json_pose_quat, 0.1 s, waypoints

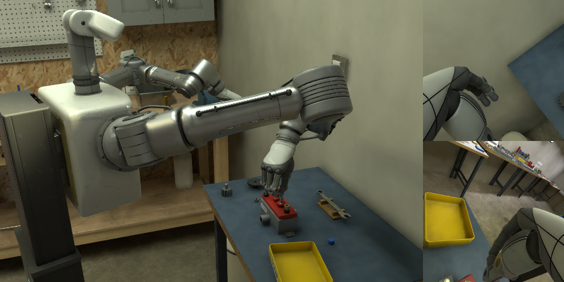R 450 -281 130, -6 -3 -100, -95 -32 7, 0, tips 19 44 122, 20 57 123, 7 47 79, -11 43 71. L 606 127 182, 0 0 -100, -95 31 0, 67, tips 12 -9 134, 26 -92 136, 6 -93 136, -11 -44 71. Base. Camera -232 -1016 692, 50 78 -37, 83 -55 -4
{"right": {"position": [0.450, -0.281, 0.130], "rotation": [0.030, 0.811, -0.584, -0.018], "gripper": 0.000, "thumb": [0.019, 0.044, 0.122], "index": [0.020, 0.057, 0.123], "middle": [0.007, 0.047, 0.079], "ring": [-0.011, 0.043, 0.071]}, "left": {"position": [0.606, 0.127, 0.182], "rotation": [0.001, 0.587, -0.810, -0.001], "gripper": 0.067, "thumb": [0.012, -0.009, 0.134], "index": [0.026, -0.092, 0.136], "middle": [0.006, -0.093, 0.136], "ring": [-0.011, -0.044, 0.071]}, "base": [0.000, 0.000, 0.000]}

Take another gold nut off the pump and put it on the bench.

{"right": {"position": [0.453, -0.280, 0.129], "rotation": [0.029, 0.781, -0.623, -0.020], "thumb": [0.018, 0.040, 0.122], "index": [0.019, 0.061, 0.123]}, "left": {"position": [0.605, 0.127, 0.182], "rotation": [0.000, 0.586, -0.810, 0.001]}}
